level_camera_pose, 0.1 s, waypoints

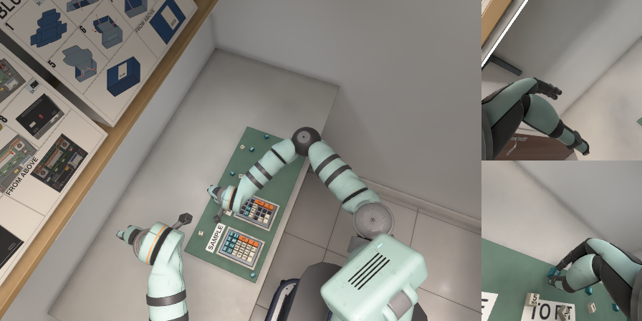R -120 1205 461, 0 100 0, -66 0 75, 4, tips 13 27 105, 13 51 106, 6 37 59. L -245 811 203, 0 100 0, 92 0 -40, 81, tips 13 10 103, 18 -89 104, 3 -90 105. Base. Camera 2113, -2 89 46, 100 3 0
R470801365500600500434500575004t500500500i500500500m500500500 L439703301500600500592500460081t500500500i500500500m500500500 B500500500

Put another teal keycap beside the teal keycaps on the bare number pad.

R476799364500600500409500542000t500503499i501496499m500500499
